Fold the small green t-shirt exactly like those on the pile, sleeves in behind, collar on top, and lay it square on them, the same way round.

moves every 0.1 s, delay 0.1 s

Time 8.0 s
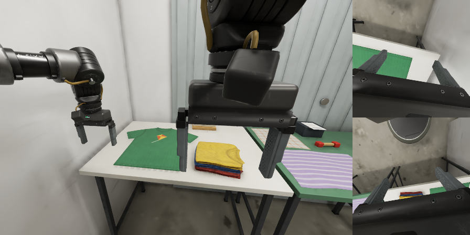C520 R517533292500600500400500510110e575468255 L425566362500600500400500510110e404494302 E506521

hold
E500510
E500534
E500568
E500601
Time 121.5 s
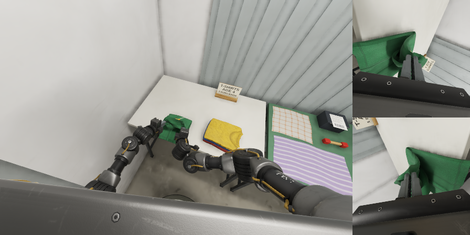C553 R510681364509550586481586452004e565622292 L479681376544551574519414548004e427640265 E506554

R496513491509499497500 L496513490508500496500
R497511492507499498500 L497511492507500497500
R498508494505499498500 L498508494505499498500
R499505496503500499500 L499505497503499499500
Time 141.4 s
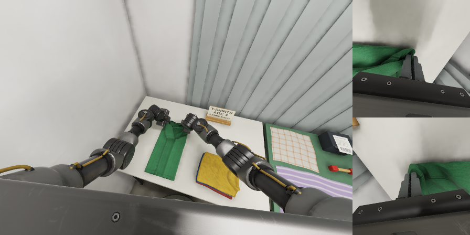C553 R515696379495589545474542413004e557620293 L483696389525590536526458587004e443623301 E506554

hold
hold
hold
hold
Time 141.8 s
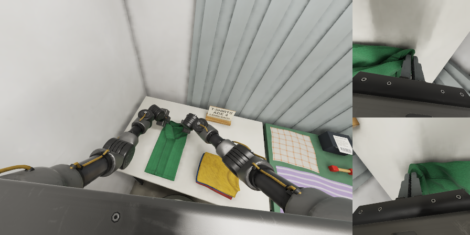C553 R515695380495589545474543413004e557620295 L483695390525590536526458587004e443623303 E506554

R501502502500500500514 L500502502500500500514
R501501501 L500501501
hold
R500500500
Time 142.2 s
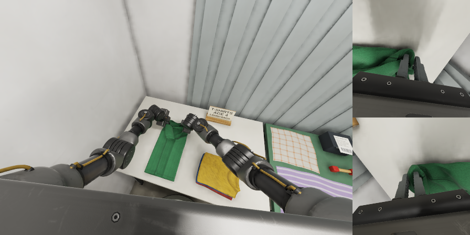C553 R515696380495589545474542413018e557620294 L483696390525590536526458587018e443623302 E506554

hold
hold
hold
hold
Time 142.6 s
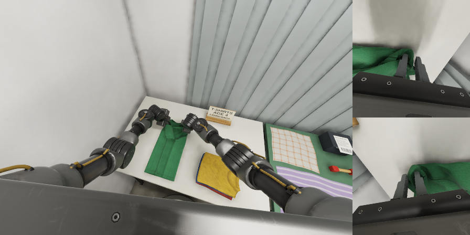C553 R515696380495589545474542413018e557620294 L483696390525590536526458587018e443623302 E506554

hold
B502500500
B503500499
B504500499
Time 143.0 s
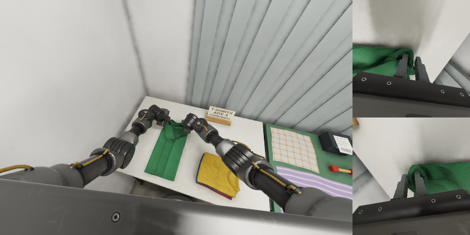C553 R515696380495589545474543413018e557620295 L483696390525590536526458587018e443623302 E506554

B506500499
B507500499
B508500498
B509500498
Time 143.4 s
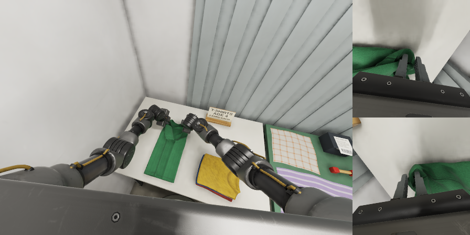C553 R515696380495589545474543413018e557620294 L483696390525590536526458587018e443623302 E506554

B510500498
B510500498
B511500498
B511500498
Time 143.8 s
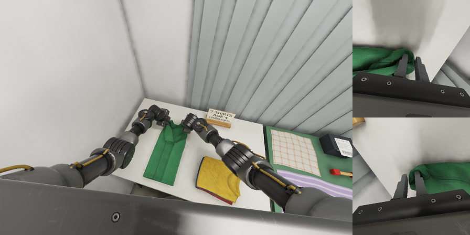C553 R515696380495589545474542413018e557620294 L483696390525590536526458587018e443623302 E506554

B510500498
B510500498
B510500498
B510500498
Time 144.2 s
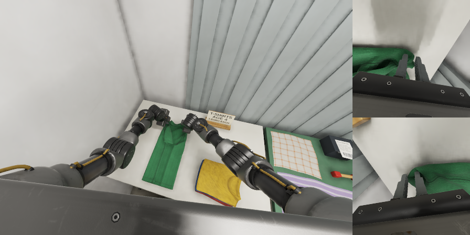C553 R515696380495589545474542413018e557620294 L483696390525590536526458587018e443623302 E506554

B509500499
B508500499
B506500499
B505500499
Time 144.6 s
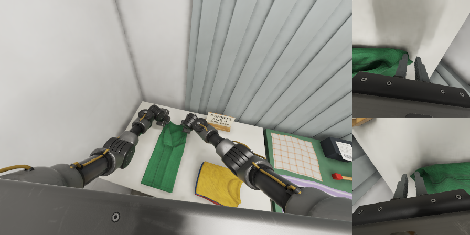C553 R515696380495589545474542413018e557620294 L483696390525590536526458587018e443623302 E506554

B504500500
hold
B501500500
B504500499
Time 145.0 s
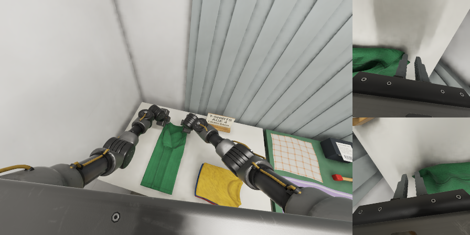C553 R515696380495589545474542413018e557620294 L483696390525590536526458587018e443623302 E506554

B507500499
hold
hold
hold
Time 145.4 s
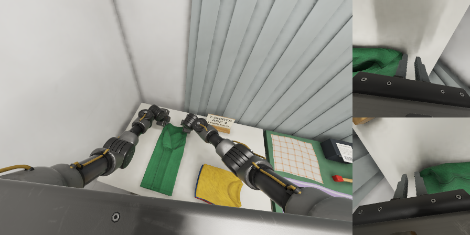C553 R515696380495589545474542413018e557620294 L483696390525590536526458587018e443623302 E506554

hold
hold
hold
hold
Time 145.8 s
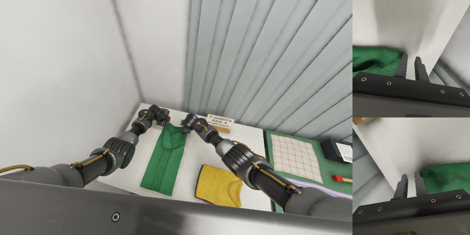C553 R515696381495589545474543413018e557620295 L483696390525590536526458587018e443623303 E506554

R500496498 L497496499
R500490494501499500500 L493490497501499500500
R500483491502499500500 L489483495502499499500
R500479489502499499500 L487479493502499499500
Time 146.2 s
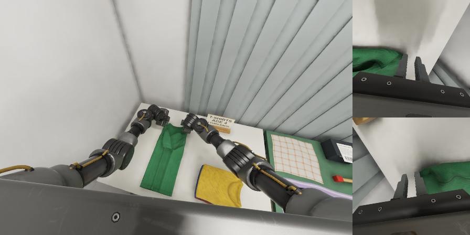C553 R515694379495589545474543413018e559621293 L482694389525590536526458587018e442624300 E506554

R501478488502499499500 L484477493502498499500
R500479489502498499500 L484479494502498499500
R501483491 L487483495502499499500
R500487494501499500500 L491487497
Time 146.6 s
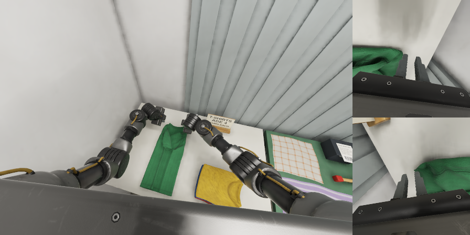C553 R515686375495588548477546414018e565625288 L476685387525588540523455586018e437629294 E506554

R500493497 L495493498
hold
R500500500 L500501500500499500500
hold
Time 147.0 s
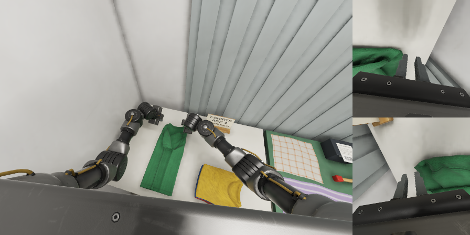C553 R515682373495587549477546414018e567626287 L473682386525588541523453585018e436630292 E506554

L500500499500500500500
R497499498 L499499499
R491499494 L496500500
R483498490499499501494 L492500500501500499500
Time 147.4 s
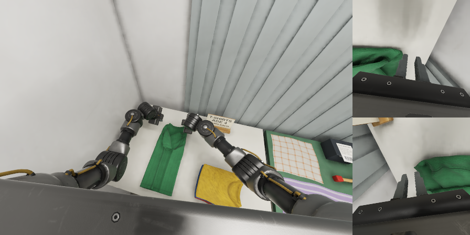C553 R515682373495587549477546414018e567626287 L473682386525588541523453586018e436630292 E506554

R477497486499499502500 L489499500
R472497483499499503491 L487499500501501498500
R471498481498499503500 L487499501
R471499482498499503500 L488500500501501499500
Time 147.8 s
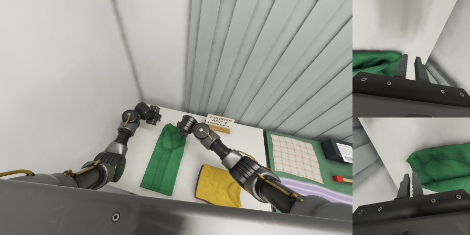C553 R507681367492588548477545414007e564627285 L470682386527587542522452585018e434630291 E506554

R471500484498499503500 L489499500501500499500
R477500488e491499500 L491499500501500499500
R488499493e501495509 L495499500
R498499499500500500503e509491516
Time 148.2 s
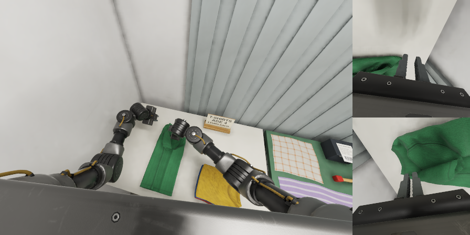C553 R495681361488588545477542412007e558628283 L465682386528586543522451584018e432631290 E506554

R501500501500500501503e511488519
R501500501499499501503e509486520
R501500500499499500503e508485520
R494500496499500500490e501488516 L497500500
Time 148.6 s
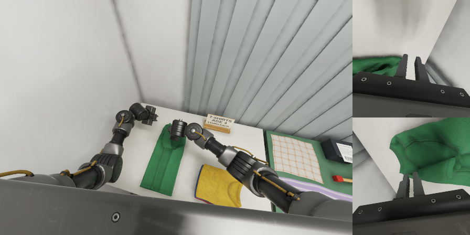C553 R494681360488588545477542412010e562623290 L464682386528586543522451584018e431631290 E506554

R482500490498500501500 L493500500500500499500
R470501485498499502500 L490500499
R465503483498499502500 L489499498
R463504482498499502500 L489499498
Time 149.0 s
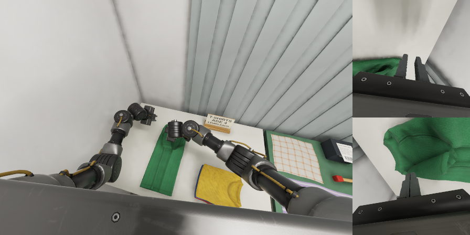C553 R488681357487589544477540411000e559621293 L462682386529585543522450584018e430631290 E506554

R464506483497499502500 L489500498e499501497
R469508485497499503500 L491501498
R476509489498500503500 L493500499
R484514492498500502500 L495500500
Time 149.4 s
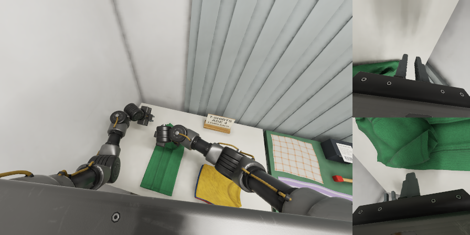C553 R474683350483590540476536410000e549620292 L458682385529585543522450584018e430631289 E506554

R490520495 L497500500
R497523498 L498500500
R499522499
R500516500
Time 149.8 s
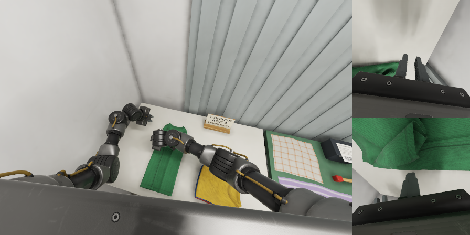C553 R469691348482591538476534409000e544620291 L456682385529585543522450584018e429631289 E506554

R500507500 L500500500
hold
hold
R504500499
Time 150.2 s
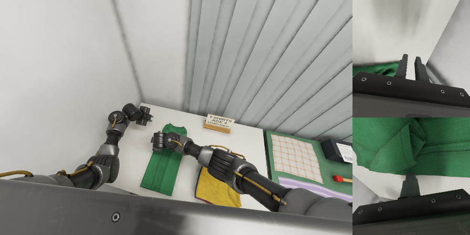C553 R469695348482590539476534409000e542620291 L456682385529585543522450584018e429631289 E506554

R507501499
R512501499
R515500499
R517500499
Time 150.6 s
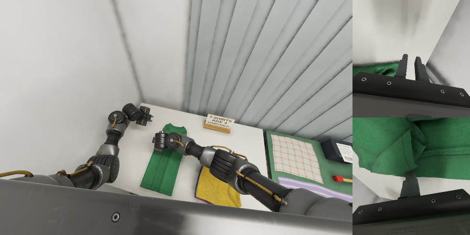C553 R472695348482590539476534409000e545621290 L456682385529585543522450584018e429631289 E506554

R517501500
R517501500
R517500500
R516500501
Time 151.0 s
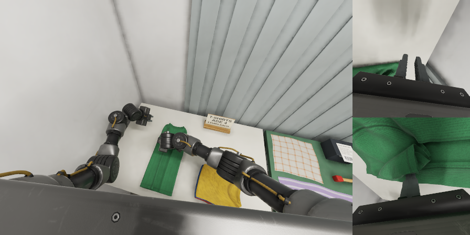C553 R479696347482590539476534409000e552623290 L456682385529585543522450584018e429631289 E506554

R516500501
R517500502
R517500502
R516500503
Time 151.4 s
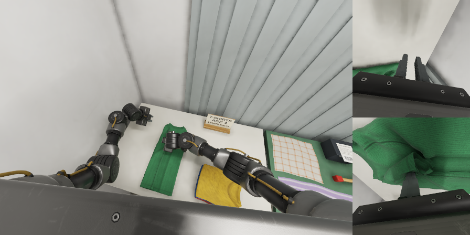C553 R485696348482590539476534409000e558624289 L456682385529585543522450584018e429631289 E506554

R516500502
R516500503
R517500503
R516500504e513498502
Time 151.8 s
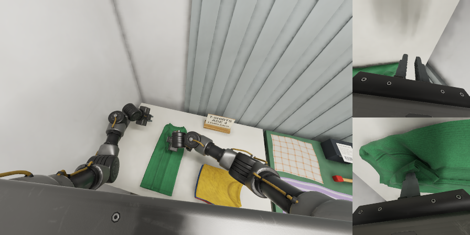C553 R492696349482590539476534409000e564625288 L456682385529585543522450584018e429631289 E506554

R517500504
R516499505
R517500505
R517500505
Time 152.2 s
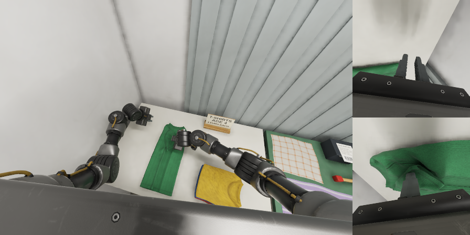C553 R499696351482590538476534409000e569624289 L456682385529585543522450584018e429631289 E506554

R517500505
R515499505
R515499506
R514498506
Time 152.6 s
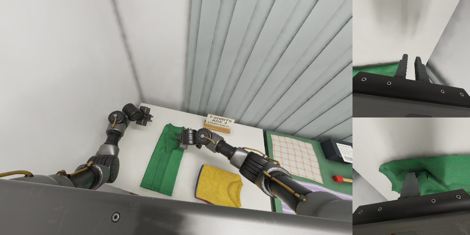C553 R506695353482590538476534409000e574624289 L456682385529585543522450584018e429631289 E506554

R512497506
R510493505
R510489505
R510486505
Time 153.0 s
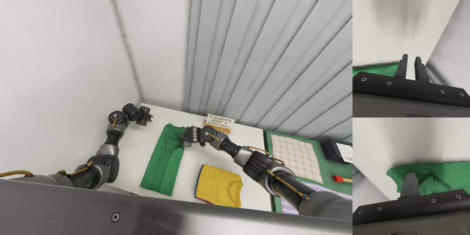C553 R511694356482590539476534409000e577623289 L456682385529585543522450584018e429631289 E506554

R509484504
R509485503502500498500
R508485502504500497500
R508486502505501497500
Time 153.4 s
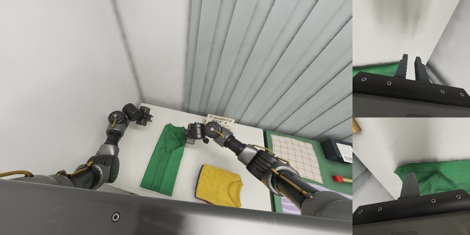C553 R514688357482590539476535409000e580622290 L456682385529585543522450584018e429631289 E506554

R508485502505501497500
R507488501504501497500
R505491500503500498500
R502495500502500499500
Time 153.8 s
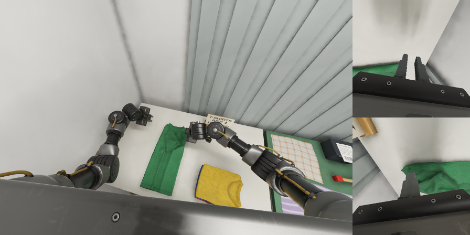C553 R518682358487588546477542412000e584622289 L456682385529585543522450584018e429631289 E506554

hold
hold
hold
R495500497
R490500493501501499500
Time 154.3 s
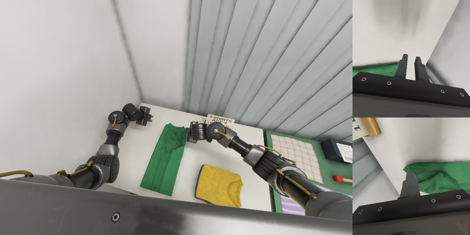C553 R518681358487587547477544413000e585622289 L456682385529585543522450584018e429631289 E506554

R483500489502501498500
R479500487502501497500
R477500486502501497500
R479501486503501497500
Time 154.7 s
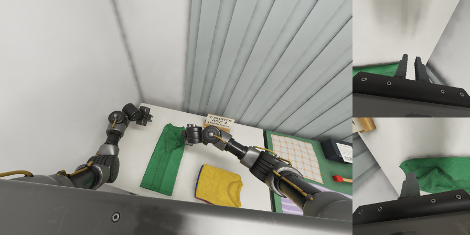C553 R512681354490587549477546414000e581623289 L456682385529585543522450584018e429631289 E506554

R480501486503501497500
R481501486502501497500
R480501486502501498500
R481501487503501498500
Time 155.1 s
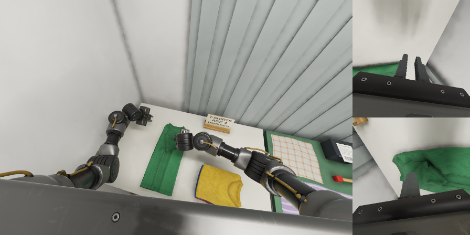C553 R504681348494585552478550416000e576623290 L456682385529585543522450584018e429631289 E506554

R482501487503502497500
R483502486502502497500
R484503486502501497500
R485503486502501497500
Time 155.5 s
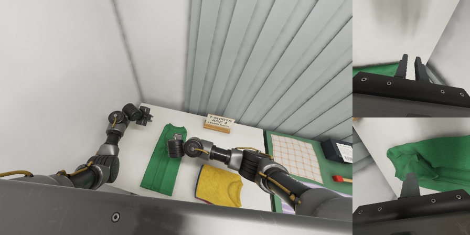C553 R497682343499583555478554419000e570622291 L456682385529585543522450584018e429631289 E506554

R484505485501501497500
R483509485500502498500
R483514484500502498500
R485517484500502497500
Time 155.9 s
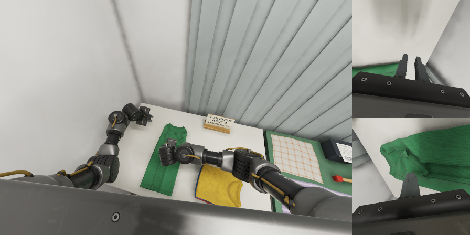C553 R490684337503582557479556420000e563622292 L456682385529585543522450584018e429631289 E506554

R488519486500501497500
R491520489500501498500
R495521493
R498522496500501499500
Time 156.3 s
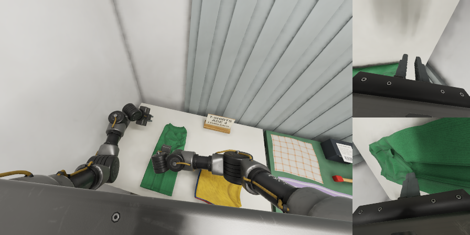C553 R485692331507582557479557421000e554623290 L456682385529585543522450584018e429631289 E506554

R499519498
R500514500
R500508500
hold
